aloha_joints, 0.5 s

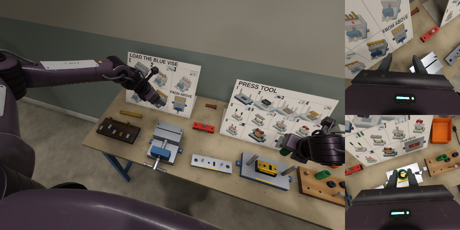R joints 16 46 -12 111 -84 -56 -60, 514 -302 1076, 50 -11 -86, -22 -97 -1, 27. L joints 87 56 -112 86 -33 5 -98, 613 254 1043, 42 -35 -84, -64 -77 0, 57. Torso joints 915. Base. Camera 127 24 1618, 57 19 -80, 32 -95 0
[1.527, 0.976, -1.956, 1.509, -0.574, 0.088, -1.703, 0.52, 0.287, 0.795, -0.217, 1.945, -1.460, -0.985, -1.042, 0.24, 0.915, 0.000, 0.000, 0.000]

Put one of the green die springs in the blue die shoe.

[1.527, 0.977, -1.956, 1.510, -0.574, 0.087, -1.703, 0.52, 0.439, 0.907, -0.627, 2.008, -1.204, -0.893, -1.113, 0.00, 0.915, 0.000, 0.000, 0.000]
